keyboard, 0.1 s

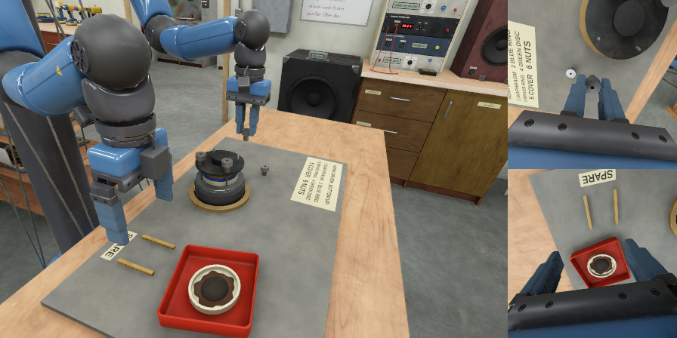R -147 282 320, 0 100 0, 34 0 94, 94. L 1 276 643, 0 100 0, -95 0 30, 23. Base. Camera 1287, 4 52 85, 100 -7 0

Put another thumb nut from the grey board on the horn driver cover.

L> a3 s12 q11 x22
